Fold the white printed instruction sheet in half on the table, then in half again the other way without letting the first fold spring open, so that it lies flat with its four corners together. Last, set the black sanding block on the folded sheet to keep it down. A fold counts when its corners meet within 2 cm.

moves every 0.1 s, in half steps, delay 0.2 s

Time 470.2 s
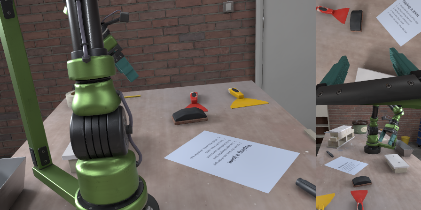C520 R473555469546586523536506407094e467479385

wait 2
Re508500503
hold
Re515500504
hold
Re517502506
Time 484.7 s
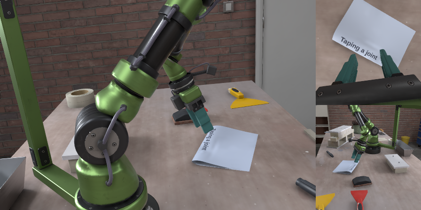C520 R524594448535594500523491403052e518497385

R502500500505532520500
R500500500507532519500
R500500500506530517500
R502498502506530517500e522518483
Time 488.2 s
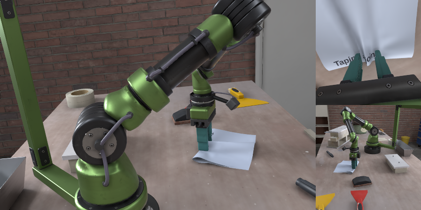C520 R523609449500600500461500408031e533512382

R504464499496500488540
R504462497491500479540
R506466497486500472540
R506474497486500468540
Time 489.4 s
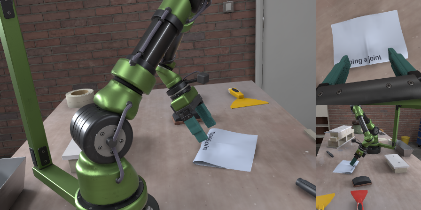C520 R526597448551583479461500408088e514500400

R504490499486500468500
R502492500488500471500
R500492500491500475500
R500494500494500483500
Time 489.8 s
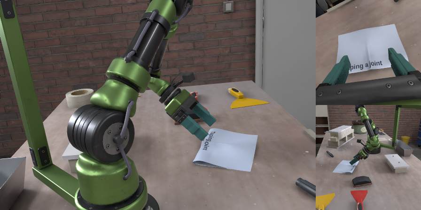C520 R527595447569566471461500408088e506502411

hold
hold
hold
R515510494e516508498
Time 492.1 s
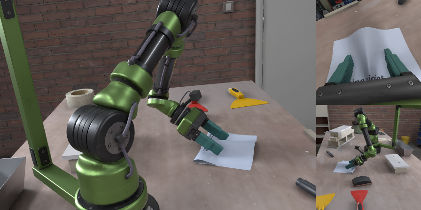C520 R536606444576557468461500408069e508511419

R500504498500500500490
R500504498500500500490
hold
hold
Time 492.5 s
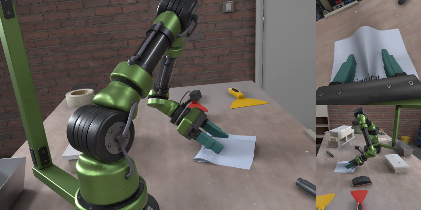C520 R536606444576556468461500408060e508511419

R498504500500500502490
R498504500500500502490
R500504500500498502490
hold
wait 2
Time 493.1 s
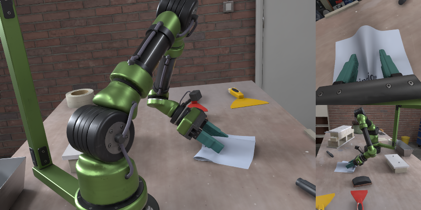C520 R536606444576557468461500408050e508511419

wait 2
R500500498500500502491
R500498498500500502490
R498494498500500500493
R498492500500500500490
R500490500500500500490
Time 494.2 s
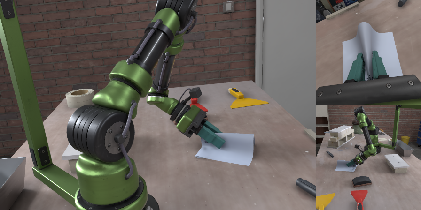C520 R536604444576557469462500408021e508509417

R500484500500502500494
R500482500
R500480500498500500500
R499478496489500506500
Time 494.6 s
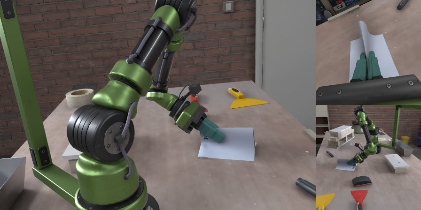C520 R536601444576557468461500408007e508507416

R499478492479500509500
R498474488471500512500
R496470486467500512500
R496468484466500515500
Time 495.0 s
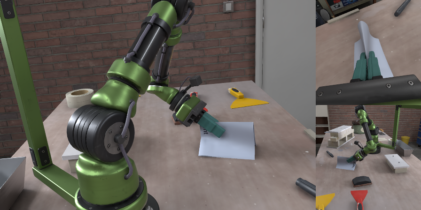C520 R536596443574557464461492408007e506505414

R496468484466500515500
R496466484466500515500
R496466486466500515500e489498506
R496472488469500512500
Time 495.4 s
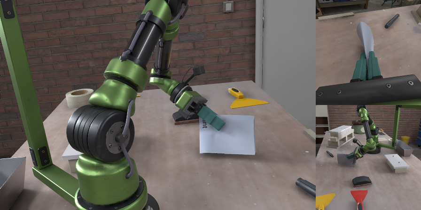C520 R535589440568554450463465414007e503503415

R497480490477500509500
R499488494487500506500
hold
hold
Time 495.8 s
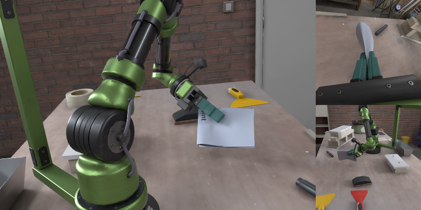C520 R534583437563548439468444423007e500502416

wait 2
R507512509
R515526520
R520538530
R523544537
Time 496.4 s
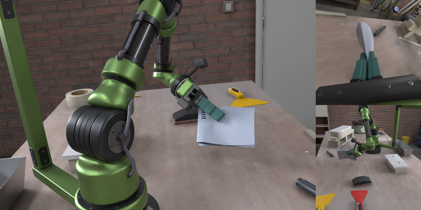C520 R535584438563547438468443425007e500503417

R523548539
R521548538
R516542532
R512532529
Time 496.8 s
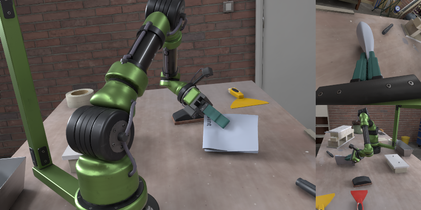C520 R539593445562547438468442425007e502513424

R509524521e508528513
R506516513502498498519
R503510508508498497500
R503506506515500494540
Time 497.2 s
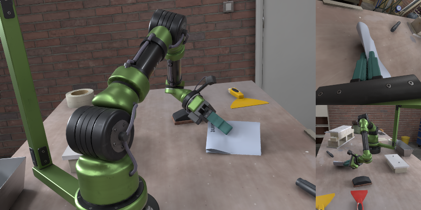C520 R542600451563547438468442425007e503521429

R503498510523500491540
R508492515529500488540
R519490520531500488531
R531490520532500486500
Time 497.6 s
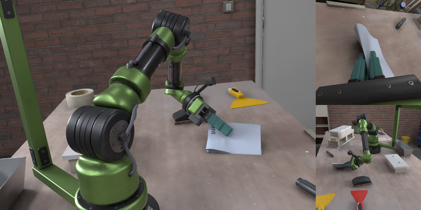C520 R543601453565550443466452419019e505520428

R543496520534500485500
R550504515534500485500e533496473
R552514509534500485500
R543524504533500488500
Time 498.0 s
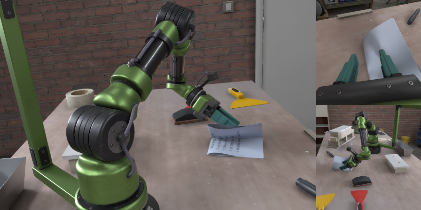C520 R549600457571555456462477410050e508517424

R528526500521500491500
R514524498
R506518499
R502512500
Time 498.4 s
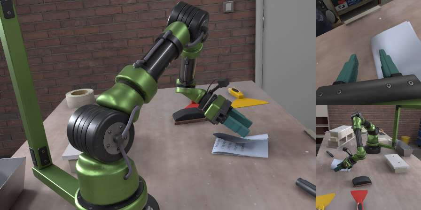C520 R558604458576557468461500408050e514518420

R500508500
hold
hold
R498506500500498502500
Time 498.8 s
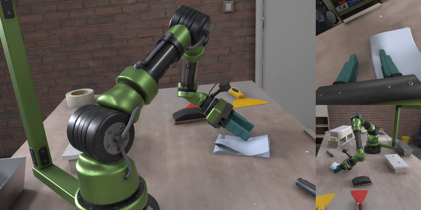C520 R559606458576556468461500408050e515520420

R498494500
R494472503
R487444510500498500538
R476426519500496500500e478458487
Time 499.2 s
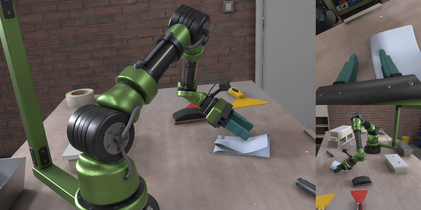C520 R559605458576557468461500408050e514519420

R462432533500492500500
R448452547500486500500
R435470559500480500500
R430484562500478500500
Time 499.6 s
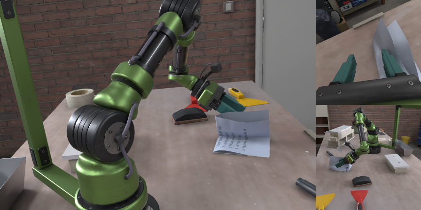C520 R552591464577557472466500406067e510512418

R428492564500478500500e469506524
R428496564500478498500e471510526
R428496564500478498500
R428494564500478500500
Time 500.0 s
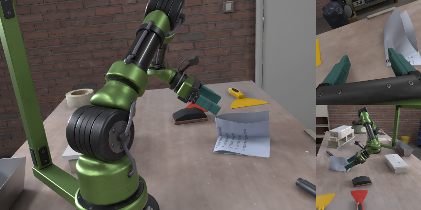C520 R537588477581557485481500402088e502510422

R428494564500478500500
R428494564500476500500
R435494557502478500500e470512520
R446496548502482500500e478514515
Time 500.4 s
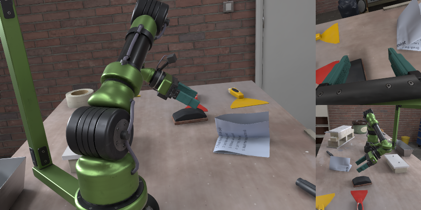C520 R521587491583556498498500400088e493512428

R460498536500488500500e481510513
R473496524500492500500e487506508
R484498514500494500500
hold
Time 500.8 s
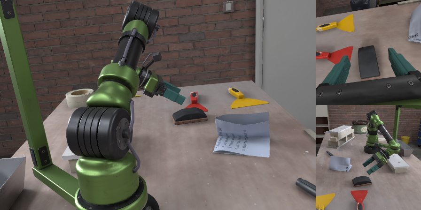C520 R511586500582556508510500400088e487515432

hold
hold
R514516502
R529534504
R541554505
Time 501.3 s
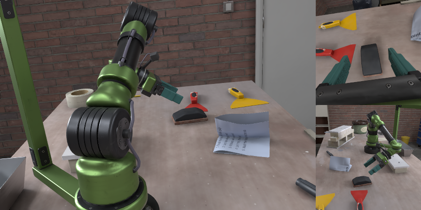C520 R509586502582556510512500401088e487516433

R545564506
R537558505
R525546503
R514534502
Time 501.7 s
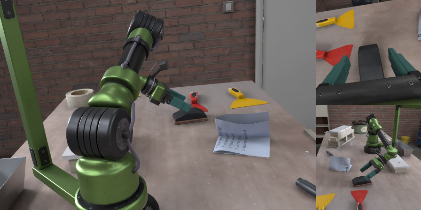C520 R517596503582556509511500401088e490522435

R510524501
R504512501
Re508506501
hold
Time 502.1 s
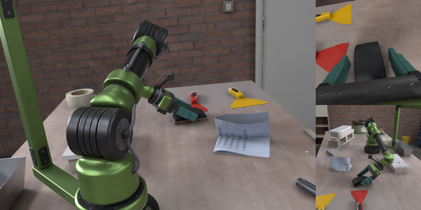C520 R521604503582556510512500401088e492527437

R500500500500500500460
R500500500500500500460
R500500500500500500460
hold
hold
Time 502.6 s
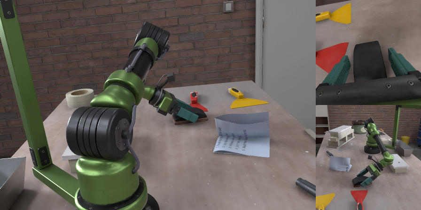C520 R521604503582556510512500401088e493528437

R500500500500500500460
R500500500500500500460
R500500500500500500490
R500500500500500500490
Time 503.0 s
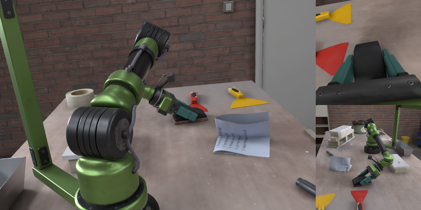C520 R521604503582556510511500401062e493528437

R500500500500500500490
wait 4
R500474500
R503446496500502500500
R523432473500510500500
R541436448500518500500
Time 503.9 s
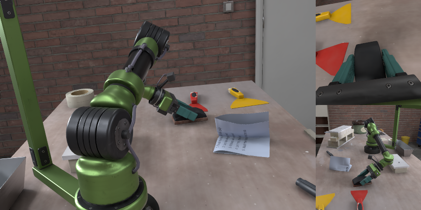C520 R521603503582556510512500401060e493526436

R559452430500524500500e531456462
R564470421500528500500e535466463
R568480416500530500500e533472463
R565480415500530500500e529474464
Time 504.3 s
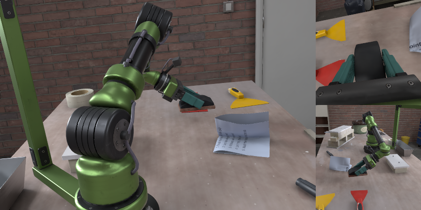C520 R529590494582557500500500400061e496516429

R567480414500530500500e529474462
R564482419500528500500e526478464
R555484430498524498500e522484469
R543488446498518498500
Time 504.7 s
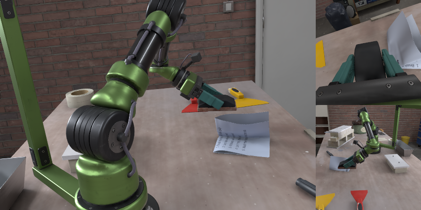C520 R543586476580557483479500402061e503510421

R529490462500512500500
R519494475500508500500
R509496489500504500500
hold
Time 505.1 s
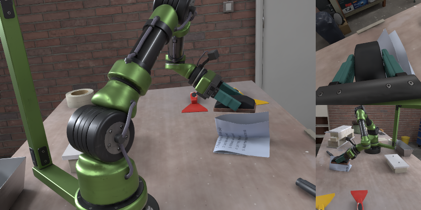C520 R553583463577556471465500406060e507507415

hold
hold
R498508482
R497518462
R495528444
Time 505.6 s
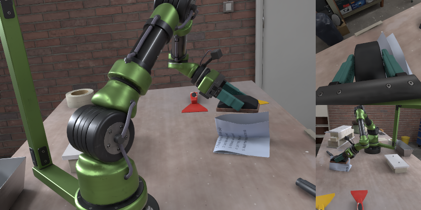C520 R554582462577556470463500407060e508506415

R494536436500502500500
R492550441
R494560452e524518499
R496558468
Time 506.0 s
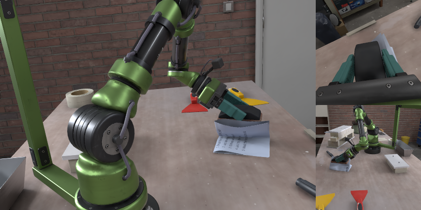C520 R553588451577556470463500407060e509504410

R495546480
R496534488
R497526490
R499516494
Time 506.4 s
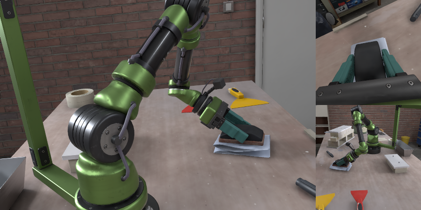C520 R552600443577556469463500407060e514508411

R499510496
hold
hold
R500502498500500500527
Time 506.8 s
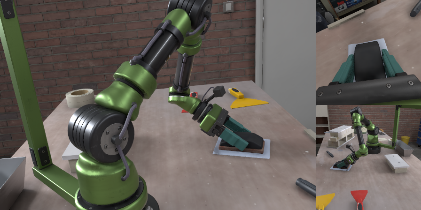C520 R552604442577556469463500407060e515510412

hold
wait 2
R500502500
hold
hold
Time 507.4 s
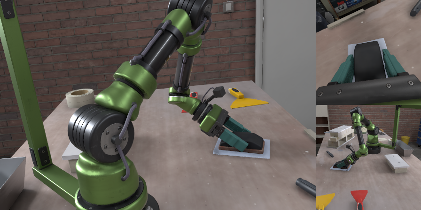C520 R552604442577556469463500407071e515510412

R500500500
R498496500
R492478503
R483456508
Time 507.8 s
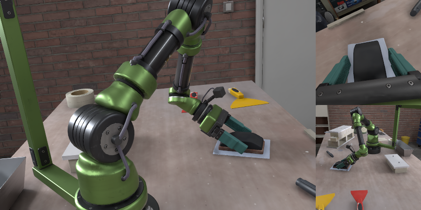C520 R552604442577556469463500407088e515510412

R469436512500500500503e473460481
R460424515e465456480
R454422518e459456483
R450426521e458462485
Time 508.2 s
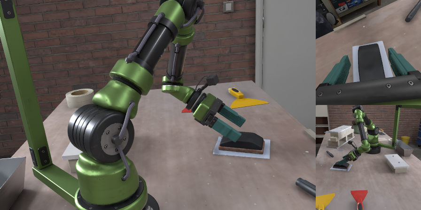C520 R547594444577556470463501407088e511505410

R454436518
R465452513
R481474507
hold
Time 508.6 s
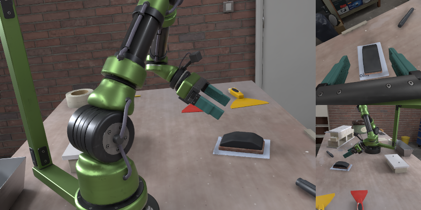C520 R537579448577556470463501407091e502496407

R500500500
hold
hold
hold
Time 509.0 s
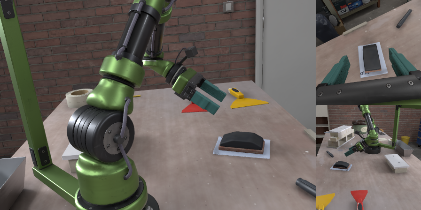C520 R535577448577556469463500407091e500495406

hold
hold
hold
hold
